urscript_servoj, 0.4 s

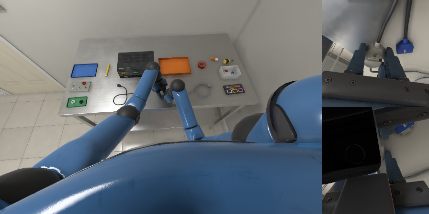R joints -6 0 111 5 -100 -23, 461 -155 883, 17 11 -98, 51 -86 -1, 38. L joints -31 40 50 19 -99 -116, 507 -127 885, -30 -19 -94, 52 -85 1, 38. Torso joints 725. Camera 90 -14 1629, 41 -10 -91, -23 -97 0
servoj([-0.1052, -0.0085, 1.9332, 0.0944, -1.7393, -0.4098]) # right
rq_move(152) # right
servoj([-0.5462, 0.6922, 0.8720, 0.3257, -1.7195, -2.0265]) # left
rq_move(152) # left
set_torso([0.725])

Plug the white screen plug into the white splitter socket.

servoj([-0.1086, -0.0054, 1.9255, 0.1016, -1.7184, -0.4086]) # right
rq_move(255) # right
servoj([-0.5492, 0.6860, 0.8775, 0.3441, -1.7206, -2.0231]) # left
rq_move(178) # left
